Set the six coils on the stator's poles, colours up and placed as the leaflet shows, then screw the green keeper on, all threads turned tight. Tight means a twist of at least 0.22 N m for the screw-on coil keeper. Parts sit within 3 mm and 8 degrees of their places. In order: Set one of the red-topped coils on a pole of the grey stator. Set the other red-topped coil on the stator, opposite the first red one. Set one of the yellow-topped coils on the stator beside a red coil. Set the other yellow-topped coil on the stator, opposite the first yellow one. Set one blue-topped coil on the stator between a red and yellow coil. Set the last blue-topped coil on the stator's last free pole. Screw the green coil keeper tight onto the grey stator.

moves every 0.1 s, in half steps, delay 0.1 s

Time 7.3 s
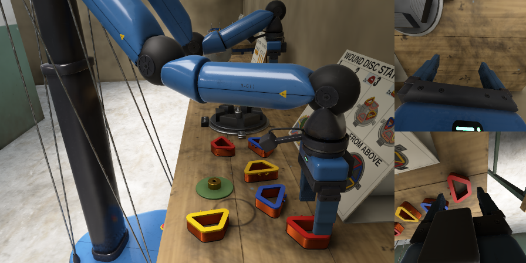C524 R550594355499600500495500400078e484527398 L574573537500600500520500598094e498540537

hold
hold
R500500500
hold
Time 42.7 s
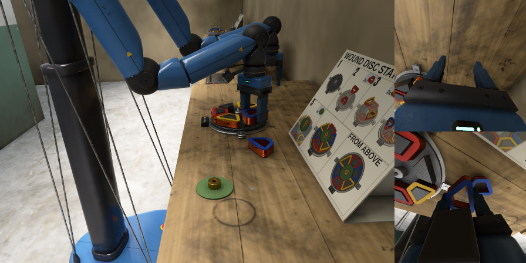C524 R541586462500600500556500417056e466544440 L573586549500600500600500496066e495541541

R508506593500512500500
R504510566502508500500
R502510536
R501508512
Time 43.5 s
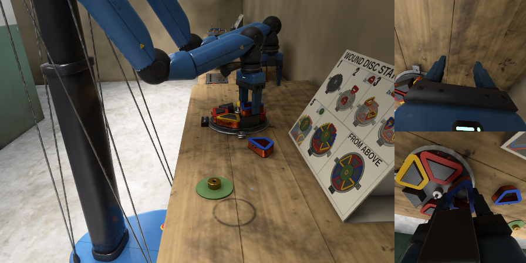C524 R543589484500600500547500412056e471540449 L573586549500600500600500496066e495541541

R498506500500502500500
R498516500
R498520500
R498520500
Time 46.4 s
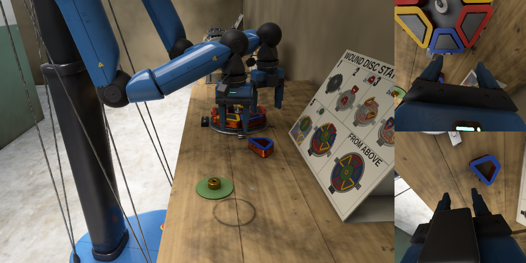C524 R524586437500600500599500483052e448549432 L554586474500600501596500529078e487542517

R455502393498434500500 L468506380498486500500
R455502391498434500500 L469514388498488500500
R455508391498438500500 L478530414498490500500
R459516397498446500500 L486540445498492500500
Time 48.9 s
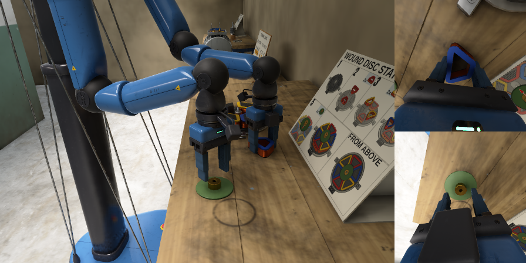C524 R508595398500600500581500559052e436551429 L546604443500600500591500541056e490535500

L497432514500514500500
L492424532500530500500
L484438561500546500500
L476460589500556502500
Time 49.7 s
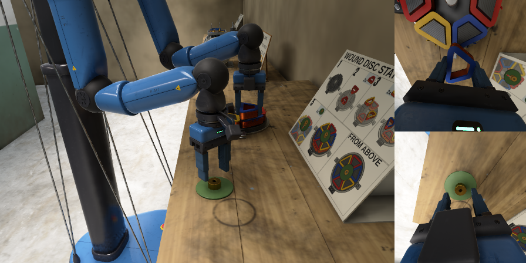C524 R508595398500600500581500559052e436551429 L539585471500600499597500476056e479545517

L471500608502572500500
L471500608502570500500
L471502610502566500500
L473504606502560500500
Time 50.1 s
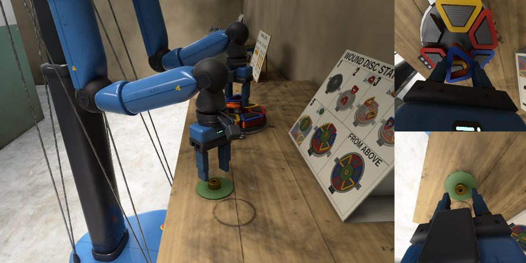C524 R508595398500600500581500559052e436551429 L532585495500600499571500430056e466550529

L478508587500546500500
L484512565500530500500
R500500500 L492512536502516500500
L497508512
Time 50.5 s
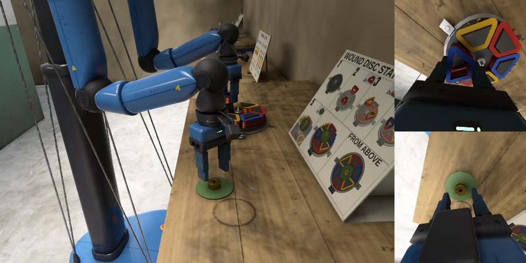C524 R508595398500600500581500559052e436551429 L528588512500600499547499412056e455551536

L500504502
hold
hold
hold
R500512500500490500500 L498510500
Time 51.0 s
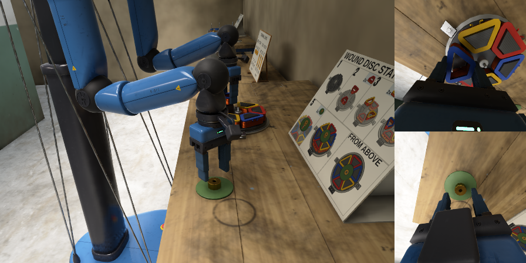C524 R508595398500600500581500559052e436551429 L528589512500600500546500411056e454551536

R500526500500482500500 L498522498
R500532500500488498500 L498530498
R500532500500496498469 L500534500
R500522500 L500532500
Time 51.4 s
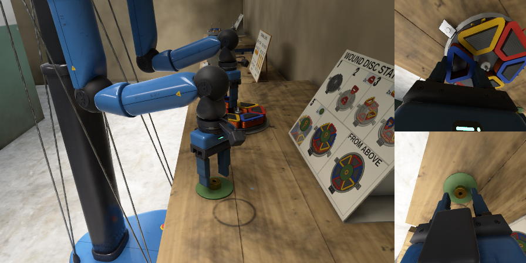C524 R508600398500600500575500566052e435551429 L527593512500600500546500411056e453551537

R500510500 L498528500500500500510
R498504500 L498516500
hold
R500500500
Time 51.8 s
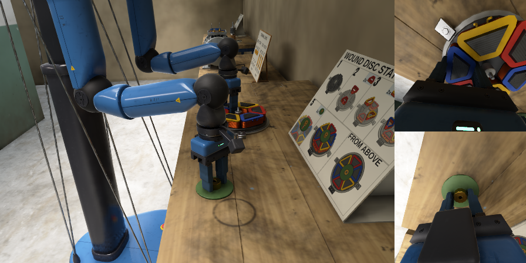C524 R508603398500600500575500566031e435551430 L527599512500600500546500411056e452551537

hold
hold
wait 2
R500478500 L500474500
R500454502500498500500 L500450502
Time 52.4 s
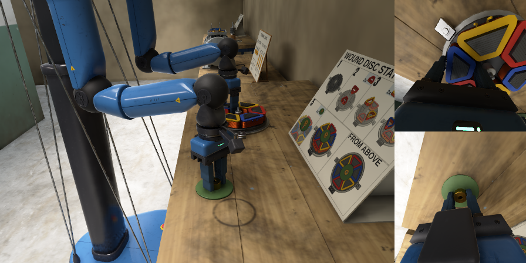C524 R508603398500600500575500566030e435551430 L527599512500600500546500411066e452551537

R505434514500492500500 L499446510
R510428535500484500500 L497454522500496500500
R518440565500478502500 L494466556500488500500
R526460592500472502500 L490480590500482500500
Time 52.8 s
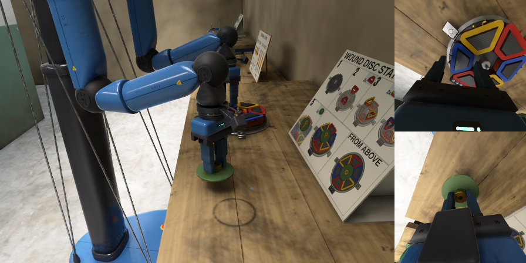C524 R509590401501600500571500571030e436551429 L527589515500600500547500412066e453551537

R533478610500468500500 L486492615500478500500
R534490617502466500500 L486498623500476500500
R532498618502462500500 L487502609502478500500
R532500616502460500500 L490502588502484500500
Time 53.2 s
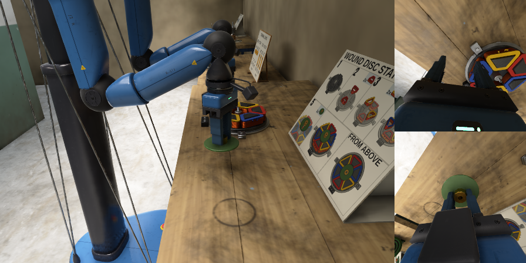C524 R515585424500600499552501585030e439551430 L524586538500600499561499421066e448551536

R534500617502460500500 L494502554502492500500
R534500617502460500500 L498502526502496500500
R534500619502460500500
R534498619502460498500 L500500504
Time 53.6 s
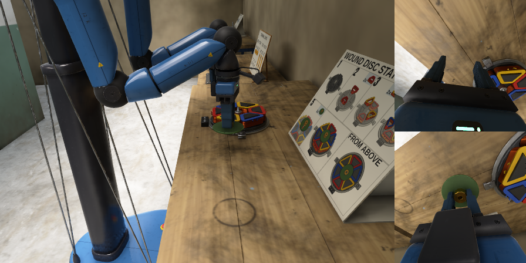C524 R522585450499600499524501597030e448549434 L522586551500600499567499426066e448551535

R534498619502462498500
R532500618502464500500
R534500617502468500500
R533500610500472500500
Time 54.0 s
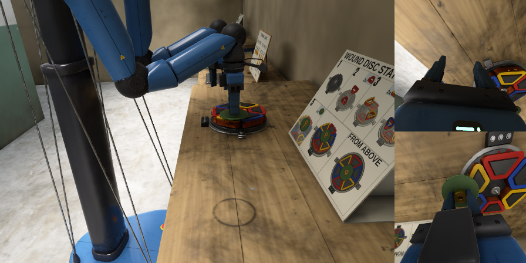C524 R529585476500600500495500600030e459546443 L522586551500600500567500426066e448551535

R526502594500478498500
R519504569502486498500
R511506539502492500500
R505506514
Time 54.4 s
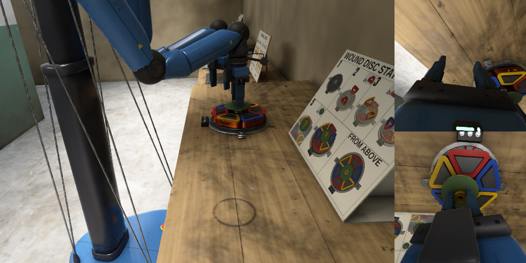C524 R535586496500600499479501598030e468540454 L523587551500600500567500426066e448551535

hold
hold
hold
hold
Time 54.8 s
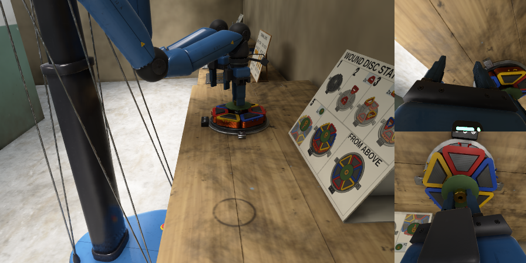C524 R535587498500600500478500597030e469539455 L522586551500600500567500426066e448551535

R498504500
R498508500
R500508500
R500508500
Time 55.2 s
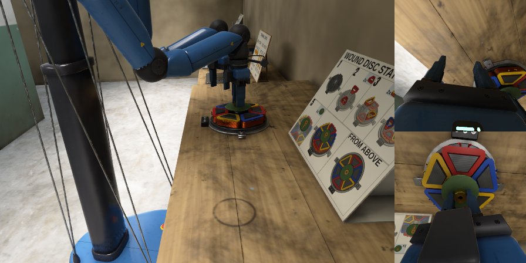C524 R535588498500600500478500597030e469540455 L522586551500600500567500426066e448551535

R500510500
R498510500
R498506500
hold
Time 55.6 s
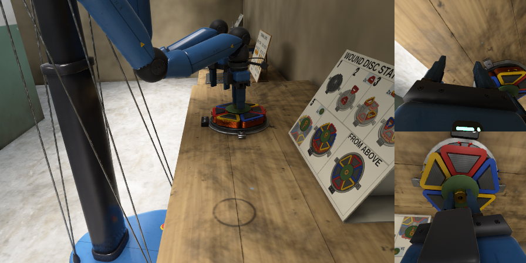C524 R535590498500600500478500597030e469540455 L522586551500600500567500426066e448551535

hold
R498504500500548500500
R498504498500596500500
R498504498500612500500
R498504498500614500500
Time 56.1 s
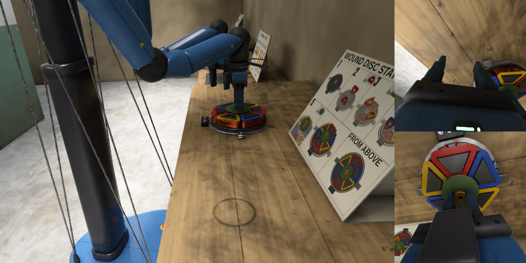C524 R535590498500600500513500599030e469540455 L522586551500600500567500426066e448551535

R498504500500614500500
R498504500500614500500
R498504500500614500500
R498504500500614500500
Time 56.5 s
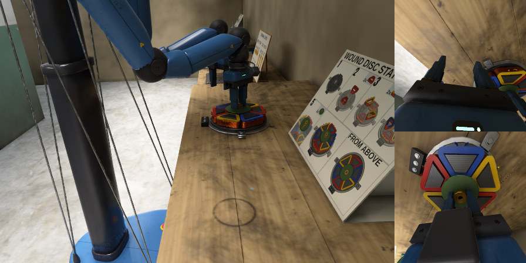C524 R535590498500600500584500554030e468540454 L522586551500600500567500426066e448551535

R498504500500614500500
R498502500500614500500
R498502500500614500500
R498502500500612500500
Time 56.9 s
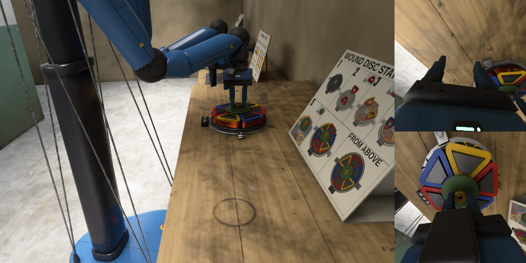C524 R535590498500600500596500471030e468540454 L522586551500600500567500426066e448551535

R498502500500612500500
R498502500500614500500
R500502500500614500500
R500502500500614500500
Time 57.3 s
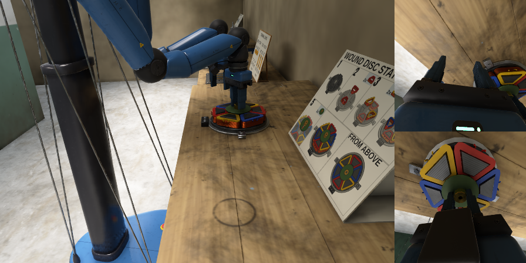C524 R535590498500600500540500408030e468540454 L522586551500600500567500426066e448551535

R500502500500614500500
R500502500500612500500
R500502500500612500500
R500502500500612500500
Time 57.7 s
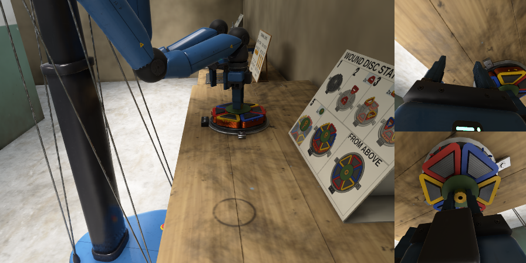C524 R535590498500600500456500410030e468540455 L522586551500600500567500426066e448551535

R500502500500614500500
R500502500500614500500
R500502500500612500500
R500502498500612500500
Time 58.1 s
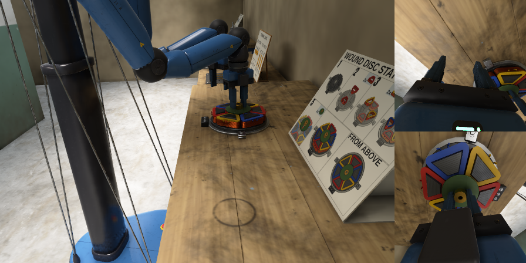C524 R535590498500600500403500476030e468540455 L522586551500600500567500426066e448551535

R500502498500612500500
R500502498500606500510
R500502498500568500508
R498502500500518500500
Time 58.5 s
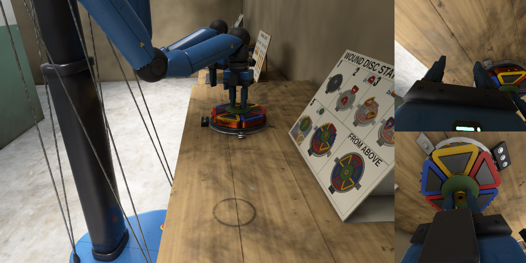C524 R535590498500600500413500548030e469540455 L522586551500600500567500426066e448551535

R498502500500456500500
R498502498500408500500
R500500498500390500500
R500498500500386500500
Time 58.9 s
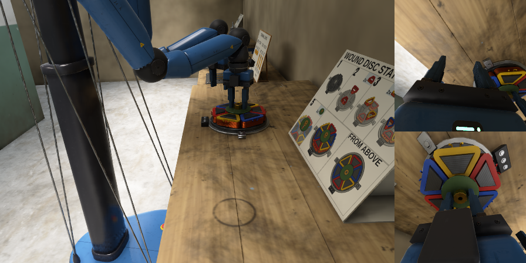C524 R535591498500600500406500535038e468540454 L522586551500600500567500426066e448551535

R500498500500386500500
R500500500500386500500
R500500500500386500500
R500500500500386500500
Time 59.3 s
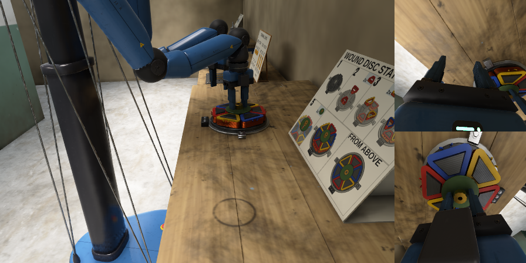C524 R535591498500600500413500450038e468540454 L522586551500600500567500426066e448551535

R500500500500386500500
R500500500500386500500
R500498500500388502500
R500498500500388502500
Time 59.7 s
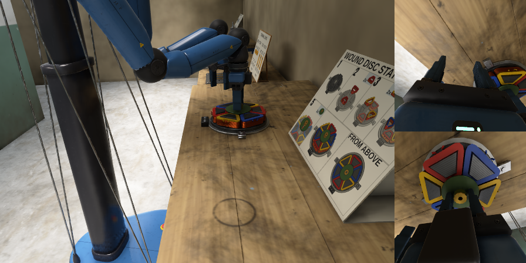C524 R535591498500600500483500402038e468540454 L522586551500600500567500426066e448551535

R500500500500386500500
R498500500500386500500
R498500500500386500500
R500500500500386500500
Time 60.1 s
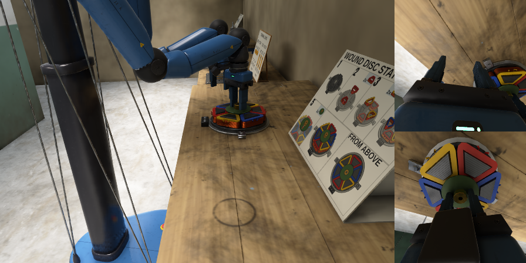C524 R535591498500600500564500423038e468540454 L522586551500600500567500426066e448551535

R500500500500386500500
R500498500500388500500
R500498500500388500500
R500500500500386500500
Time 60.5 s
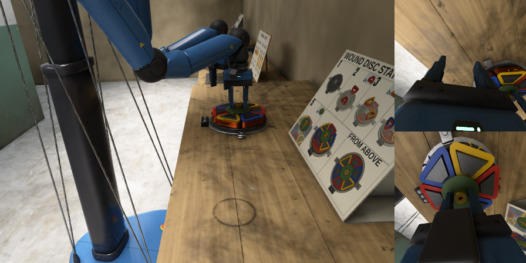C524 R535591498500600500600500500038e468540454 L522586551500600500567500426066e448551535

R500500500500386500500
R500500500500386500500
R500498500500386500500
R500498500500396500482
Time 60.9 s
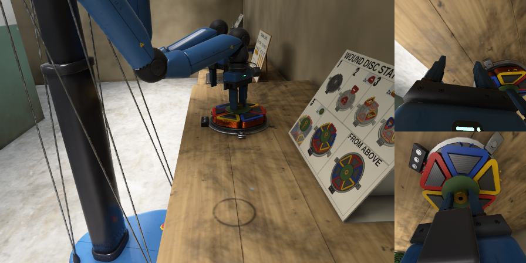C524 R535591498500600500564500577038e468540454 L522586551500600500567500426066e448551535

R500500500500436500500
R500500500500478500500
hold
hold
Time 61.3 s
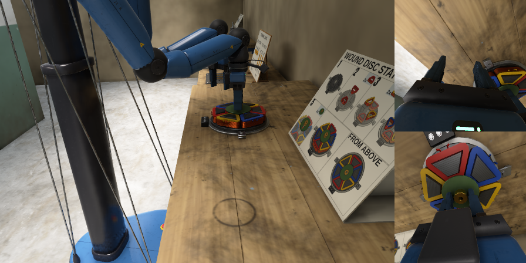C524 R535591498500600500519500598038e468540455 L522586551500600500567500426066e448551535

hold
hold
R500500500500500500500
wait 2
R500500500500548500500
R500500500500596500500
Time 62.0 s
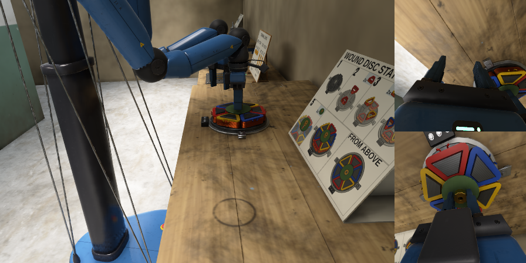C524 R535591498500600500524500597030e468540455 L522586551500600500567500426066e448551535

R500500500500612500500
R500500500500612500500
R500500500500612500500
R498500500500612500500
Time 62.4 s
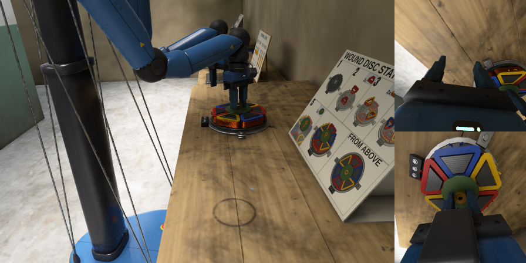C524 R535591498500600500589500546030e469540455 L522586551500600500567500426066e448551535

R498500500500614500500
R498500500500614500500
R498500500500612500500
R500500500500612500500
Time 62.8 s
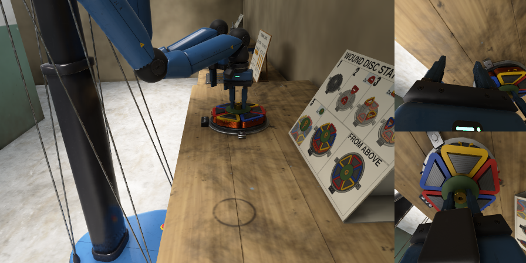C524 R535591498500600500596500471030e468540454 L523586551500600500567500426066e448551535

R500500500500614500500
R498500500500614500500
R498500500500612500500
R498500500500612500500
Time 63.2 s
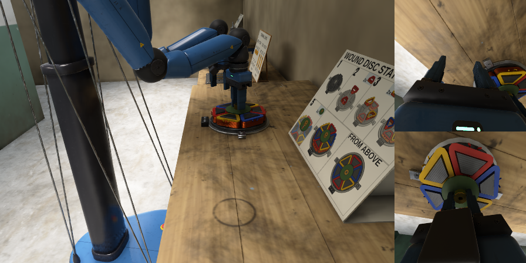C524 R535591498500600500530500405030e468540454 L522586551500600500567500426066e448551535

R498500500500612500500
R498500500500614500500
R498500500500614500500
R498500500500612500500
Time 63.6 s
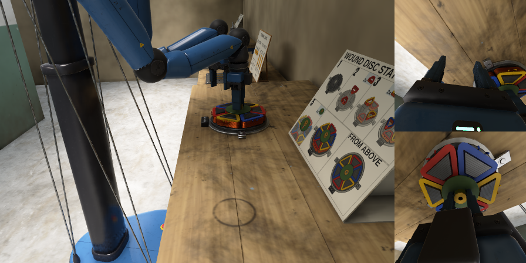C524 R535591498500600500446500416030e468540454 L522586551500600500567500426066e448551535

R498500500500612500500
R498500500500614500500
R498500500500614500500
R498500500500612500500
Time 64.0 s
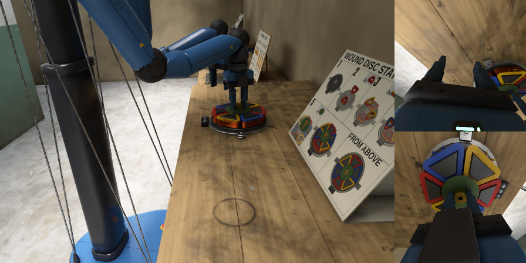C524 R535591498500600500401500487030e468540454 L523586551500600500567500426066e448551535

R498500500500612500500
R498500500500606500510
R498500500500566500508
R500500500500518500500
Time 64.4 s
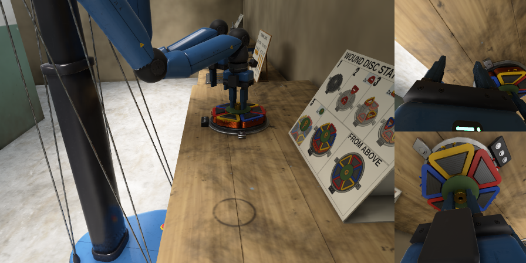C524 R535591498500600500418500557030e468540454 L523586551500600500567500426066e448551535

R500498500500458500500
R500498500500408500500
R500500500500390500500
R500500500500388500500
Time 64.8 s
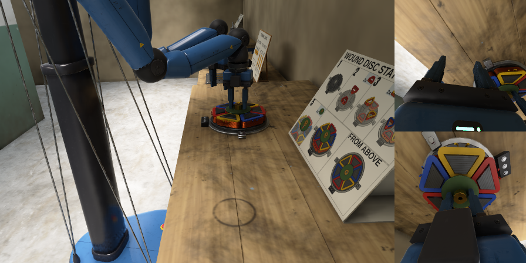C524 R535591498500600500403500524038e468540454 L522586551500600500567500426066e448551535

R500498500500386500500
R500498500500386500500
R500500500500386500500
R500500500500386502500
